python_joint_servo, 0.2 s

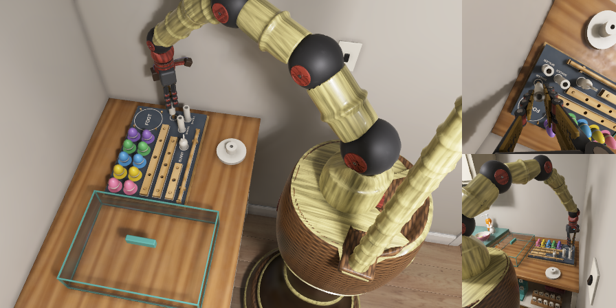R joints 21 52 18 68 1 42 -63, 698 -257 124, 0 1 -100, -66 75 1, 21. Torso joints 416. Base. Camera 147 593 1236, 19 -53 -83, -93 -35 1
arm.servo_j([0.372, 0.903, 0.317, 1.182, 0.012, 0.737, -1.102])
arm.gripper.move(0.021)
torso.move(0.416)
base.move(0.000, 0.000, 0.000)

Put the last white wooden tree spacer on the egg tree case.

arm.servo_j([0.373, 0.915, 0.314, 1.172, 0.009, 0.743, -1.100])
arm.gripper.move(0.000)
